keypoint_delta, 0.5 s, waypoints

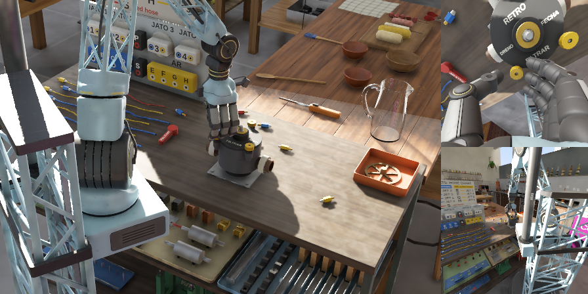R 27 1025 1627, 0 100 0, 39 0 -92, 40, tips 0 -32 176, 30 30 178, 0 31 178, -30 30 178. Base. Camera 2010, 2 56 83, 100 -4 0

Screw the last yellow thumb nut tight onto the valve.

R498495499469499455531499544t500500500i500500500m500499500r500500500 B500500500
